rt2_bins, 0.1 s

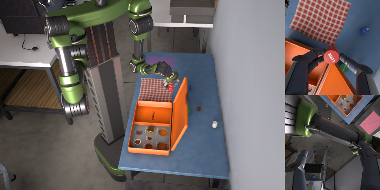R 235 -342 661, 0 0 -100, 100 0 0, 126, tips 0 -75 146, 12 74 147, -12 74 147. L 294 295 174, -20 15 -97, 45 89 5, 32, tips 0 24 145, 12 -25 146, -12 -25 147. Base. Camera 1193 -591 1334, -58 41 -70, 61 79 -5

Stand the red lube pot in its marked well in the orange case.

0 128 128 128 128 128 128 0 128 128 128 128 128 128 128 128 128 133 109 120 126 127 117 221 128 128 128 128 128 128 128 128 128 128 128 128
